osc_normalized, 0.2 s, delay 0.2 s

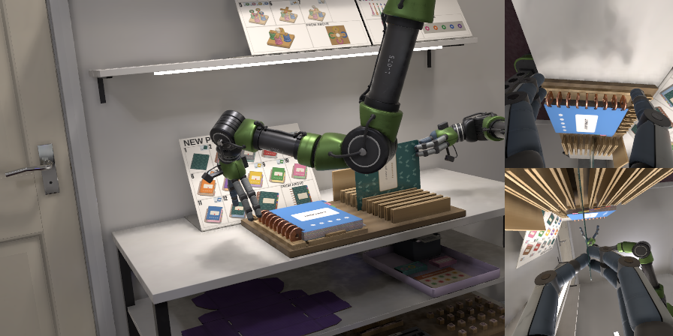R 511 -165 958, -3 98 -21, -100 -3 1, 0, tips 0 -6 144, 12 5 146, -12 5 146. L 496 441 896, -2 -20 -98, 100 -8 0, 126, tips 0 73 146, 12 -71 147, -12 -71 146. Base. Camera -792 1001 1295, 89 -41 -21, -43 -90 -8

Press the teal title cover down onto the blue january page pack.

[0.001, 0.037, 0.281, 0.000, 0.000, 0.000, 0.99, 0.000, 0.000, 0.000, 0.000, 0.000, 0.000, 0.000, 0.000, 0.000, 0.000, 0.000, 0.000, 0.000, 0.000, 0.000, -1.00, 0.000, 0.000, 0.000, 0.000, 0.000, 0.000, 0.000, 0.000, 0.000, 0.000, 0.000, 0.000]
